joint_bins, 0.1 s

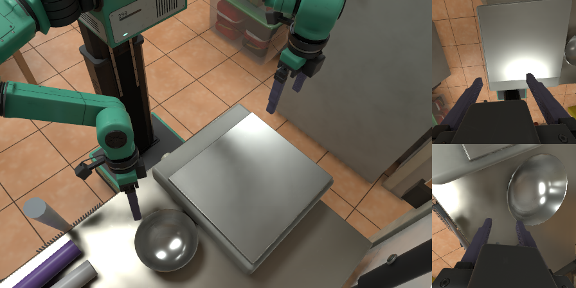R joints 93 83 -122 134 49 -68 -1, 410 -304 88, 28 -15 -95, 85 -42 32, 44. L joints 109 17 -92 76 107 -98 60, 519 42 312, 0 0 -100, 0 -100 0, 80. Torso joints 801. Camera 719 -429 852, -33 43 -84, 71 70 8

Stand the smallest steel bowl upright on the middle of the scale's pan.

128 127 129 127 131 133 111 140 128 128 128 128 128 128 128 255 128
